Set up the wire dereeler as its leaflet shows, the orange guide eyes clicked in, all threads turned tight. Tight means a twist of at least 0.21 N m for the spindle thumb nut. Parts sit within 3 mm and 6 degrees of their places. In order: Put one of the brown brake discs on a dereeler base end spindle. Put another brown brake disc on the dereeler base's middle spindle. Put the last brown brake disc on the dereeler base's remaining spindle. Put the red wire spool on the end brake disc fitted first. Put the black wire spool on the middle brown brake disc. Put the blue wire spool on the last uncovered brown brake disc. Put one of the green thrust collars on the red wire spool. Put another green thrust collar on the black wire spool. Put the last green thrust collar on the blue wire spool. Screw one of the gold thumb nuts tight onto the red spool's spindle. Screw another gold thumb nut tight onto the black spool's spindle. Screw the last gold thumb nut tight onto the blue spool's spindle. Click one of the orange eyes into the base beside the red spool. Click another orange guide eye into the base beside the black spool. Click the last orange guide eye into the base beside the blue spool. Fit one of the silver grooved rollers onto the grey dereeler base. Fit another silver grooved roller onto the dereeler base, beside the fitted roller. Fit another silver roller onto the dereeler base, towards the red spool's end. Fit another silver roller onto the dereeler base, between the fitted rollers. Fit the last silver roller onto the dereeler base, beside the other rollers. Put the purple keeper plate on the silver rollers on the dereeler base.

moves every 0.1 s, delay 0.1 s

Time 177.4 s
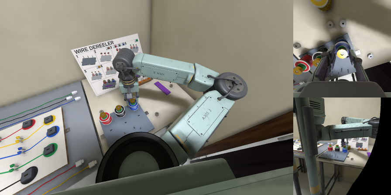C554 R481616332500600500597500522039e568568309 E490554

R500500500500448500486e502495498
R500499500500480500500
R500500500500518500500
R500501500500543500500
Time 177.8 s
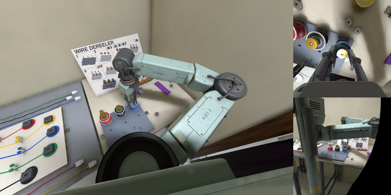C554 R481616332500600500564500576031e567567309 E490554

R500501499500555500500
R499501499500560500500
R499501499500560500500
R499501500500559500500e500478494
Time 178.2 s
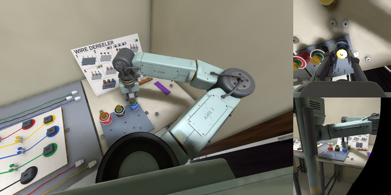C554 R481616332500600500599500512028e568561307 E490554

R499500500500559500500
R499500500500559500500
R499500500500559500500
R499500500500560500500
